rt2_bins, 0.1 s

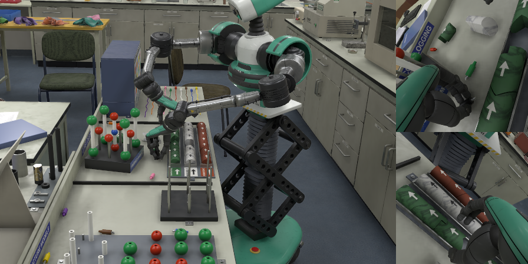R 425 -49 874, -3 0 -100, -94 35 3, 50, tips 14 15 124, 24 79 125, 6 80 125, -10 41 61, -22 40 56. L 555 90 819, 8 4 -100, -36 93 1, 7, tips 15 -35 124, 24 -57 125, 6 -57 125, -9 -40 58, -21 -39 53. Base. Camera 1366 1590 1562, -51 -78 -36, -84 54 3

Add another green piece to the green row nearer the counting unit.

0 136 124 130 126 128 156 122 128 128 128 128 129 128 128 128 128 128 128 128 128 128 128 129 128 128 127 128 101 255 128 128 128 128 128 128 128 127 128 128 127 127 128 128 128 128 128 128
